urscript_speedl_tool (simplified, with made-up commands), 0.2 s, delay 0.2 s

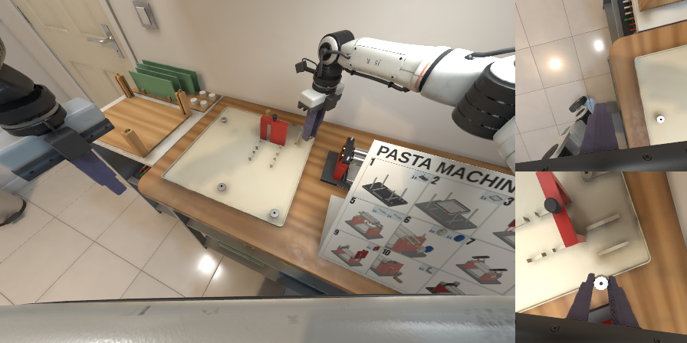R 179 414 475, 0 100 1, 81 -1 58, 25. L -296 320 203, 1 100 0, 49 0 87, 0. Base. Camera 487, 0 80 61, 100 0 0

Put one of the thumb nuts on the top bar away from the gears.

right: speedl(in_tool([-0.148, 0.054, -0.125, -0.01, 0.02, -0.65]), a=5)
right: rq_move(255)
left: speedl(in_tool([0.000, 0.000, 0.000, 0.00, 0.00, 0.00]), a=5)
left: rq_move(255)
set_base([0.000, 0.000, 0.00])
